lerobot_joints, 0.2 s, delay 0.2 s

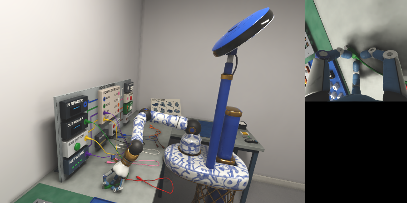R joints 5 82 78 110 62 -68 81, 463 394 8, 44 29 -85, -72 -47 -52, 23, tips 0 -19 132, 17 10 132, -17 10 132. Torso joints 574. Base. Camera 137 1055 663, 19 -95 -24, -97 -22 8
{"j1.pos": 4.7, "j2.pos": 81.6, "j3.pos": 78.4, "j4.pos": 110.4, "j5.pos": 62.0, "j6.pos": -68.5, "j7.pos": 81.2, "grip.pos": 16, "thumb_x.pos": 0.0, "thumb_y.pos": -19.3, "thumb_z.pos": 132.4, "index_x.pos": 17.1, "index_y.pos": 10.2, "index_z.pos": 132.4, "middle_x.pos": -16.5, "middle_y.pos": 9.9, "middle_z.pos": 132.4, "t1.pos": 574.0, "forward.pos": 0.0, "left.pos": 0.0, "turn_left.pos": 0.0}

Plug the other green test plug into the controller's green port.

{"j1.pos": 4.7, "j2.pos": 81.8, "j3.pos": 78.1, "j4.pos": 110.5, "j5.pos": 61.6, "j6.pos": -68.1, "j7.pos": 81.0, "grip.pos": 12, "thumb_x.pos": 0.0, "thumb_y.pos": -17.3, "thumb_z.pos": 132.4, "index_x.pos": 13.1, "index_y.pos": 8.0, "index_z.pos": 132.3, "middle_x.pos": -12.5, "middle_y.pos": 6.8, "middle_z.pos": 132.4, "t1.pos": 573.9, "forward.pos": 0.2, "left.pos": 0.0, "turn_left.pos": 0.0}
